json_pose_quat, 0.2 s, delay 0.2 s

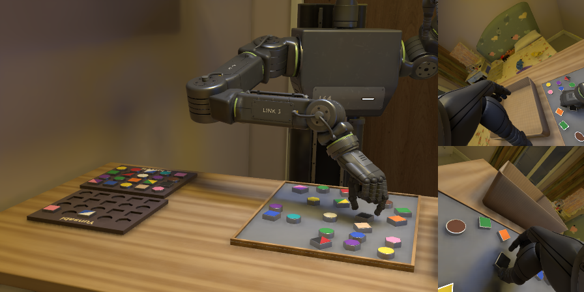R 553 -72 36, 0 0 -100, 70 71 0, 22, tips 13 15 104, 13 63 105, 6 36 62, -8 34 55, -18 33 50. L 510 56 373, 0 0 -100, -100 0 0, 81, tips 13 10 103, 18 -89 104, 3 -90 105, -11 -90 102, -24 -88 86. Base. Camera 1631 -427 415, -97 5 -23, 5 100 1
{"right": {"position": [0.553, -0.072, 0.036], "rotation": [0.002, 0.378, 0.926, -0.001], "gripper": 0.022, "thumb": [0.013, 0.015, 0.104], "index": [0.013, 0.063, 0.105], "middle": [0.006, 0.036, 0.062], "ring": [-0.008, 0.034, 0.055], "little": [-0.018, 0.033, 0.050]}, "left": {"position": [0.510, 0.056, 0.373], "rotation": [0.000, 0.708, -0.707, -0.001], "gripper": 0.081, "thumb": [0.013, 0.010, 0.103], "index": [0.018, -0.089, 0.104], "middle": [0.003, -0.090, 0.105], "ring": [-0.011, -0.090, 0.102], "little": [-0.024, -0.088, 0.086]}, "base": [0.000, 0.000, 0.000]}

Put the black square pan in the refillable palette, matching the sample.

{"right": {"position": [0.553, -0.074, 0.023], "gripper": 0.018, "thumb": [0.013, 0.018, 0.104], "index": [0.013, 0.060, 0.105], "little": [-0.018, 0.034, 0.050]}}
